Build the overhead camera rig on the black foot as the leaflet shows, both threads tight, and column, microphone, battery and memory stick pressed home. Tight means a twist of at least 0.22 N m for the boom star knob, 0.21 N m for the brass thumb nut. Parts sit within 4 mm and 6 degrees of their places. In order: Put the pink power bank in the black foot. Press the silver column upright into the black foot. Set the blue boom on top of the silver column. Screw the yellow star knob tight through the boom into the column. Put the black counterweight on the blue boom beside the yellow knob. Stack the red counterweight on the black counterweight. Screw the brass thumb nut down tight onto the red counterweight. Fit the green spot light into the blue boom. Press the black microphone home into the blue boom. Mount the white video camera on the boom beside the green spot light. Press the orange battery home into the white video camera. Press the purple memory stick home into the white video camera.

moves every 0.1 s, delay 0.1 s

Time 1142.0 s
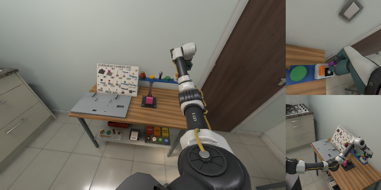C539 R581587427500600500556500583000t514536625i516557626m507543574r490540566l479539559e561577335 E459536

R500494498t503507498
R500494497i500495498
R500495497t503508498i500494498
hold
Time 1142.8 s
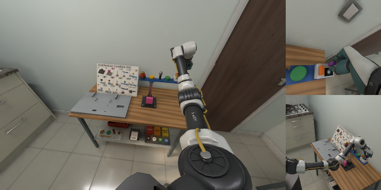C539 R581586426500600500556500583000t515536625i516557626m507543574r490540566l479539559e560576336 E459536

R500501497t503510497
R500501497
R500501498
R500502498i501492498
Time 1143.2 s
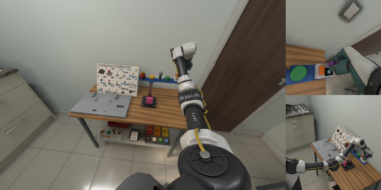C539 R581587426500600500556500583000t515536625i516557625m507543574r490540566l479539559e560577335 E459536

hold
R500498498t504510497
Rt504511497i501491498
Ri501491497
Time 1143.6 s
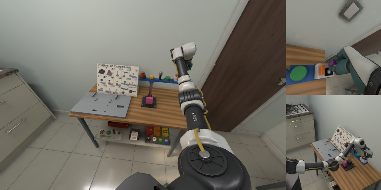C539 R581587427500600500556500583000t515537625i516557626m507543574r490540566l479539559e561577336 E459536

Rt504511496
Ri501491497
Rt504512496
R500499498t504509496i501493497
Rt504501497i500501497
Rt504500497i500503497
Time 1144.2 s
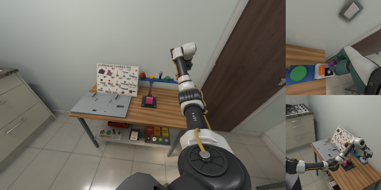C539 R581587427500600500556500583000t515536624i516557626m507543574r490540566l479539559e560577335 E459536

Rt503499498i499504498
Rt503498500i499505500
Rt502498500i499504501
Rt500501500i500502501
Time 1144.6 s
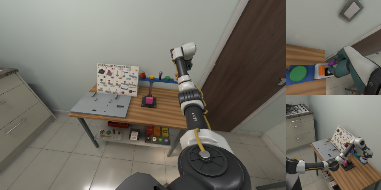C539 R581587426500600500556500583004t517534622i516561623m507543574r490540566l479539559e560577335 E459536

R499495498t499511498i502491498m500500498r500500498l500500498
R499491497t500523492i504478492m500500497r500500497
R500488497t502528487i505474487m500500497l500500497
R500486497t502520491i502482492m500500497r500500497
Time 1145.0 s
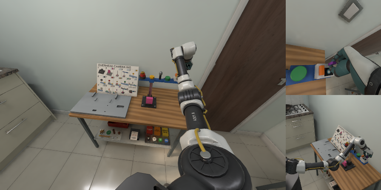C539 R581586426500600500556500583000t516537622i517559623m507544572r490540564l479539558e560577336 E459536

R500485497t502514495i502488496m500500497r500500497l501501498
R500485497t500508498i501494498m500500497l501501498
R500486498t498503500i500497500m500500497r500500497l500501498
R500486498t498500500i500499500m500500497l500500498
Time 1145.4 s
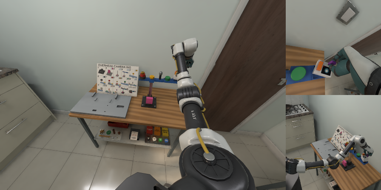C539 R581581426500600500556500583000t518539622i516559623m507544568r491540561l479540555e557573337 E459536

R499489497t498501500i500499500m500500497r499501497l500500498
Rt499501500i500500501m500501498r499501499l500501499
Rt500500501i500501501m500501500r499501500
Rm499500502r500501502l500500502
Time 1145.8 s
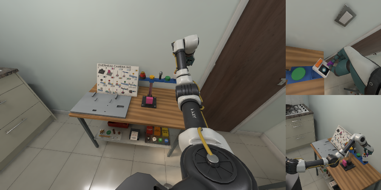C539 R581577426500600500556500583000t516537623i516559624m507544565r490541558l479541552e555571338 E459536

Rt499501500m499499504r500500503l501499502
Rt500506498i501494498l501499502
Rt500513495i502487495m500500501r500500501
R500498498t501517493i503483493m500501498r500501498l500500498
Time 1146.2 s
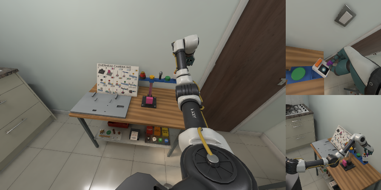C539 R581577426500600500556500583000t516538624i516560625m506543568r490541561l479540555e555571338 E459536

R500498498i502484494m500500497
Rt501516494m500500497r500501497
Rm500501497r500501497l500501498
hold
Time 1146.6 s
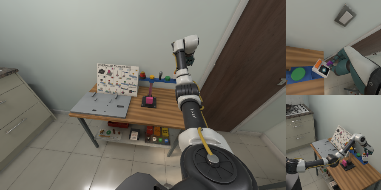C539 R581578426500600500556500583000t516539623i516558624m506544565r490542558l478540553e555571338 E459536

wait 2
R500497497
hold
R500497497501500501500
R500497496502500502500
